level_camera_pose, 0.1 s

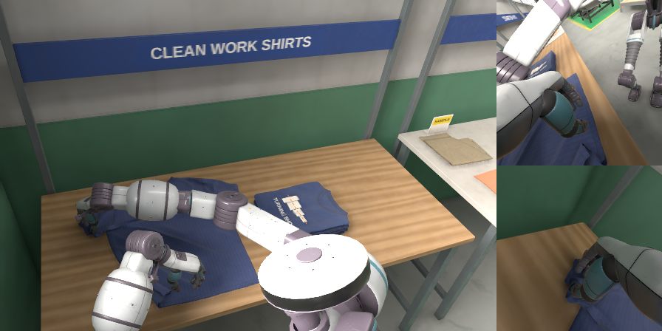R -519 1233 1117, 1 100 0, -71 1 70, 30, tips 21 33 153, 30 83 155, 6 83 155. L -114 1175 825, 0 100 0, -93 0 -38, 35, tips 22 -30 153, 30 -86 155, 6 -85 155. Base. Camera 1262, 5 62 78, 100 -8 0
R370808529501600500429501570030t500500500i500500500m500500500 L471794456500600500407500462035t500500500i500500500m500500500 B500500500

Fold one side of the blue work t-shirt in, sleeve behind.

R370807529501600500429501570030m500501500 Lt500501500m500499500
